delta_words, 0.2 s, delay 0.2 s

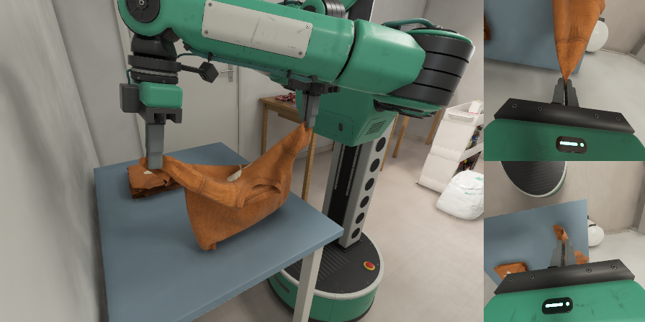R 157 163 543, 1 100 0, 52 -1 -85, 4. L -141 168 344, -13 99 -10, 52 -2 -85, 4. Base. Camera 433, 0 44 90, 100 0 0

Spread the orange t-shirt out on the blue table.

R right 20 up 10 near 19 tipnear 4 tipright 2 close 3 L right 9 up 10 near 21 ccw 1 tipleft 1 close 2 B500500500
